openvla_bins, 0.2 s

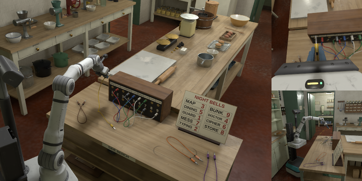R -213 -102 1999, 25 41 87, 86 33 -40, 13. Base. Camera 1297, 6 -84 -54

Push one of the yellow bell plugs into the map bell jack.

123 156 156 117 126 135 0 128 128 128
